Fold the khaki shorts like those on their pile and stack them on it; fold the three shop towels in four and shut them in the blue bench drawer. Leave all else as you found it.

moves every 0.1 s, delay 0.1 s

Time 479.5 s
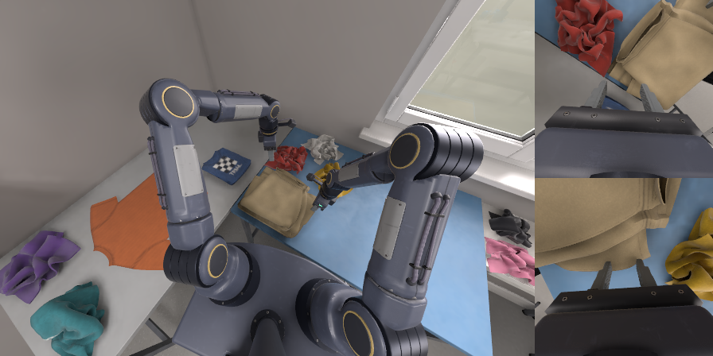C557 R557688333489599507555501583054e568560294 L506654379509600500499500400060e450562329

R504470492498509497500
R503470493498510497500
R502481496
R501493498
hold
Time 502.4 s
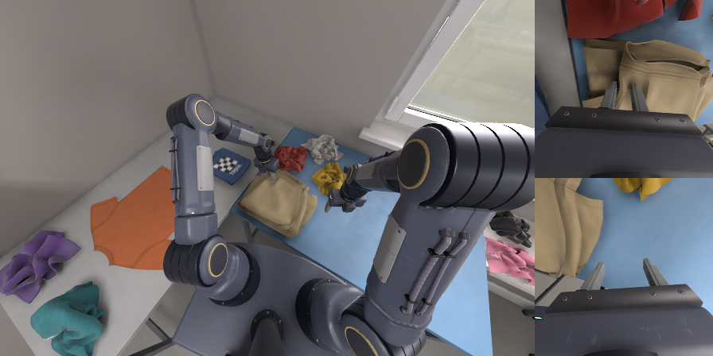C557 R570669319500600500600500499069e555545278 L506690371520597488584477450021e455576340

L503501498500500499494
L504501498
L503502497500500500492
L504501497
L504502497500500500494
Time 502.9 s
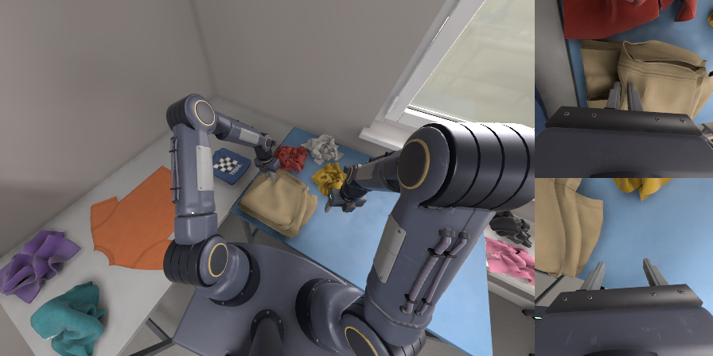C557 R570669319500600500600500499069e555545278 L507690370521597488583476450011e456576340

L504502497500500500495
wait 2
L502502497
hold
L501501498
L500500498500500501500
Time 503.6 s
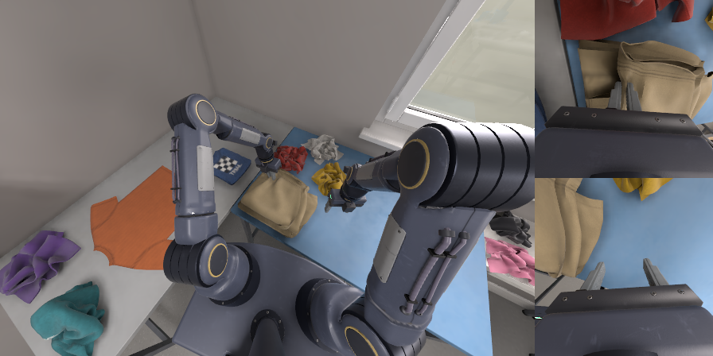C557 R570669319500600500600500499069e555545278 L508689370521597488583476450009e456576340

L500498499501500502500
L499496500503500504500
L498494500503500504500
L498495500502500503500
hold
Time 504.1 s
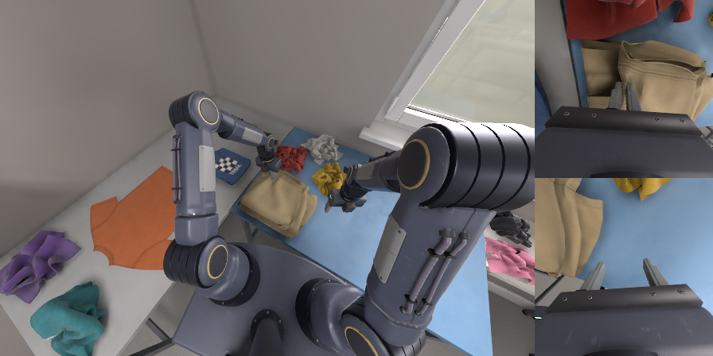C557 R570669319500600500600500499069e555545278 L507688370516598491584482450007e459573338

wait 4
L499501499
hold
hold
hold
L497500500
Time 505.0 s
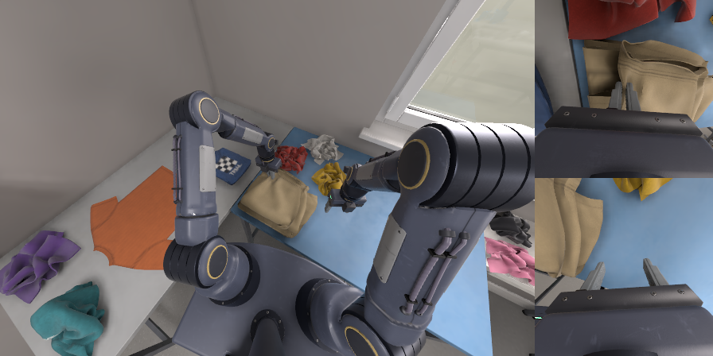C557 R570669319500600500600500499069e555545278 L507688370515598491585482450007e459573338

L494500502
L492499503
L492499503
L492499503
L492500503
